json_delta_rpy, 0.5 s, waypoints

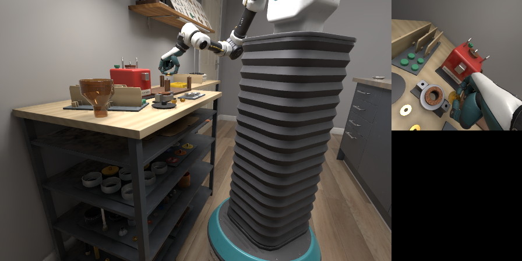R 343 -413 962, 0 0 -100, 75 -66 1, 5, tips 17 33 106, 18 60 108, 7 44 63, -10 42 56, -22 41 51. Base. Camera 720 560 1025, -46 -83 -32, -88 48 2

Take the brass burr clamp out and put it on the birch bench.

{"arm": {"position": {"x": -76.9, "y": 70.3, "z": -67.8}, "rotation": {"roll": 0.1, "pitch": 0.2, "yaw": -7.5}, "grip": 0.00, "thumb": {"thumb_x": 2.2, "thumb_y": 18.2, "thumb_z": -10.5}, "index": {"index_x": 4.2, "index_y": -18.1, "index_z": -11.5}, "middle": {"middle_x": 0.0, "middle_y": -0.5, "middle_z": 0.6}, "ring": {"ring_x": 0.3, "ring_y": -0.1, "ring_z": 0.3}, "little": {"little_x": 0.6, "little_y": -0.5, "little_z": 0.4}}, "base": {"forward": 0.1, "left": -0.1, "turn_left": 0.0}}
